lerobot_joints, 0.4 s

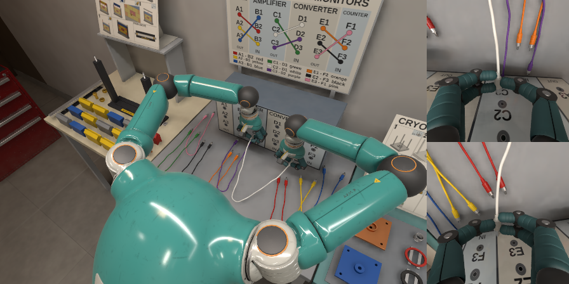R joints 119 63 -89 113 91 -75 -7, 492 -122 63, 12 2 -99, 12 99 3, 4, tips 0 -12 128, 12 8 130, -12 10 130. L joints 117 50 -78 102 90 -85 -11, 514 51 95, 12 -2 -99, -1 100 -2, 4, tips 0 11 129, 12 -9 130, -12 -9 131. Torso joints 375. Base. Camera -114 -277 868, 51 44 -74, 56 -82 -10
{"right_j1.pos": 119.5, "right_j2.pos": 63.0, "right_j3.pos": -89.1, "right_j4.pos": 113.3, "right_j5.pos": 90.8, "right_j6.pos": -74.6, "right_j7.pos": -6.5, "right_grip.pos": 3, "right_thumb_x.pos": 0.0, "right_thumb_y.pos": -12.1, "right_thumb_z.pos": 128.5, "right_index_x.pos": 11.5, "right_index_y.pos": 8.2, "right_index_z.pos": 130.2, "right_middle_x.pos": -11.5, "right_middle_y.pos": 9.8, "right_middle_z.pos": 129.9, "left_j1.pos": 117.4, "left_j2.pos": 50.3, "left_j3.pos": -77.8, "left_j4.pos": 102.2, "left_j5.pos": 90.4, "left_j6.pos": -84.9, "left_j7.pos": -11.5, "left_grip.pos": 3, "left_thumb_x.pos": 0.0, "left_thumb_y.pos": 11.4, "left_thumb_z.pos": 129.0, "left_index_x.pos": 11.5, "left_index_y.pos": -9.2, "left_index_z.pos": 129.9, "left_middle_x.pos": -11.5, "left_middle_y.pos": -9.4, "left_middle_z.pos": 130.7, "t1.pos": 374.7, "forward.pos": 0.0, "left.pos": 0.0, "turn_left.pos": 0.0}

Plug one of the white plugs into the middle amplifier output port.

{"right_j1.pos": 119.4, "right_j2.pos": 62.3, "right_j3.pos": -88.9, "right_j4.pos": 113.2, "right_j5.pos": 90.5, "right_j6.pos": -74.5, "right_j7.pos": -3.1, "right_grip.pos": 0, "right_thumb_x.pos": 0.0, "right_thumb_y.pos": -3.1, "right_thumb_z.pos": 123.2, "right_index_x.pos": 11.5, "right_index_y.pos": 0.2, "right_index_z.pos": 125.8, "right_middle_x.pos": -11.5, "right_middle_y.pos": 1.8, "right_middle_z.pos": 125.8, "left_j1.pos": 117.1, "left_j2.pos": 51.7, "left_j3.pos": -77.4, "left_j4.pos": 101.6, "left_j5.pos": 90.7, "left_j6.pos": -85.2, "left_j7.pos": -18.4, "left_grip.pos": 0, "left_thumb_x.pos": 0.0, "left_thumb_y.pos": -0.7, "left_thumb_z.pos": 120.2, "left_index_x.pos": 11.5, "left_index_y.pos": 0.4, "left_index_z.pos": 124.0, "left_middle_x.pos": -11.5, "left_middle_y.pos": 2.3, "left_middle_z.pos": 124.3, "t1.pos": 374.7, "forward.pos": 0.0, "left.pos": 0.0, "turn_left.pos": 0.0}
